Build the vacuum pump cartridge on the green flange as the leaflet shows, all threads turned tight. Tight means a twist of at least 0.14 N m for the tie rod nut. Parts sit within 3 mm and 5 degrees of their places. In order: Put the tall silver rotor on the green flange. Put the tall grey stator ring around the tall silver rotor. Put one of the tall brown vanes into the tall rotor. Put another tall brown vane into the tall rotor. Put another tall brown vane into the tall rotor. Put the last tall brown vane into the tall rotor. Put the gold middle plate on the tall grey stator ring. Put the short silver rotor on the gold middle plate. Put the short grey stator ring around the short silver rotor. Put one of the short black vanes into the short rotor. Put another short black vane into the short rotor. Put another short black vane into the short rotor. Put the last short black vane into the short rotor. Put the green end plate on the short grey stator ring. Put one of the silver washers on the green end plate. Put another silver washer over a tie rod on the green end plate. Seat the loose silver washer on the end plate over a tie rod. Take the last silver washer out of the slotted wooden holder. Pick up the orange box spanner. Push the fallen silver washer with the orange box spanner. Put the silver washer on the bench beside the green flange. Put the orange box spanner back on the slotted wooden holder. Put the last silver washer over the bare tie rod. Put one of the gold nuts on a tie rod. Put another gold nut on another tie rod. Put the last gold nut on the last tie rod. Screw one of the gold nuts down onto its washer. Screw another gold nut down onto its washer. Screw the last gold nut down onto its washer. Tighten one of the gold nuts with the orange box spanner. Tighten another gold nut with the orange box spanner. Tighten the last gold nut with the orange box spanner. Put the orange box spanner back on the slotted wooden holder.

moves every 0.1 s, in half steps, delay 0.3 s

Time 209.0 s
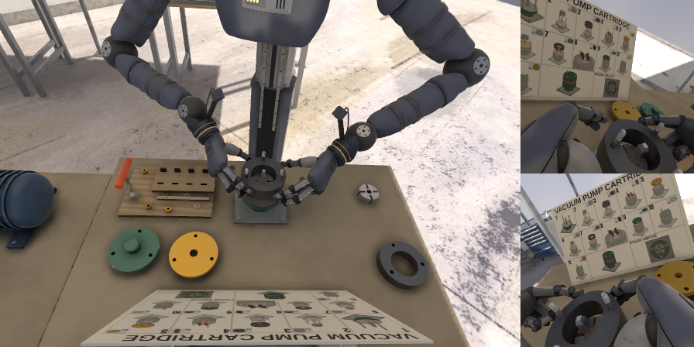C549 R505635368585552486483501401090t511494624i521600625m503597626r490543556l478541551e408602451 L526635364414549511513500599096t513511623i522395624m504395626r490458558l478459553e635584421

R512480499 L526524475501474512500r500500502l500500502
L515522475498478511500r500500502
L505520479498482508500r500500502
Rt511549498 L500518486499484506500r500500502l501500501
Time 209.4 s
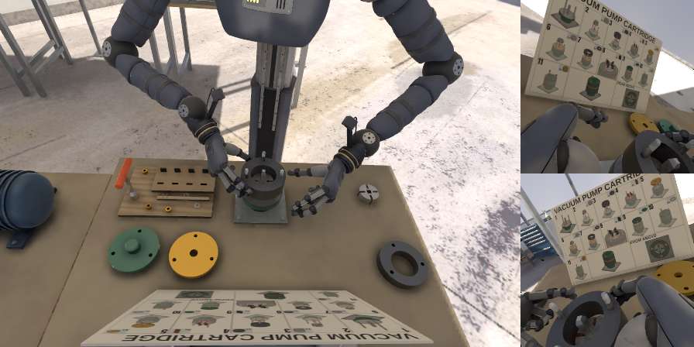C549 R505635368585552486483502402090t508494624i521600625m503598626r490543556l478541551e409603452 L534639358409542494494500600096t515512623i524395624m506394626r490459563l478460557e629595438

L500512493r500501501l501500501
Rt508549498
Ll500501501
hold
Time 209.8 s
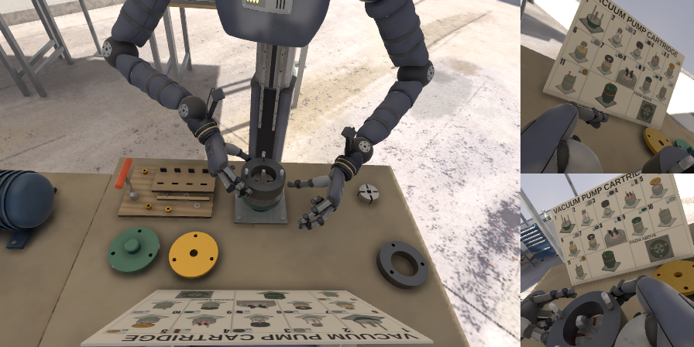C549 R505635368585551486483502402090t508494624i521600625m503598626r490543556l478541551e409603452 L534644353409536482481500598096t515512623i524395624m506394626r490459566l479460559e621603445

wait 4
L502498503
hold
hold
hold
R512478499 L497504499498500508500
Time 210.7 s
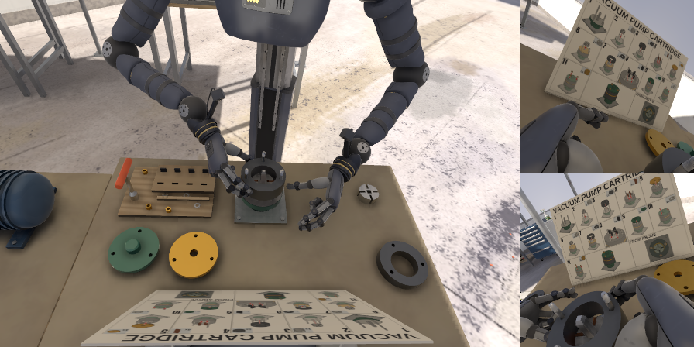C549 R505635368585551486483502402090t507494623i520600625m503598626r490543556l478541551e409603452 L535644353409537482481500598096t515512623i524395624m506394626r490460566l479461560e621602445

R512476499 L493508500497500514500
R512474499 L491508501497500517500
L489506502496500515500
L485506503
R512476499 L482502502499498503500
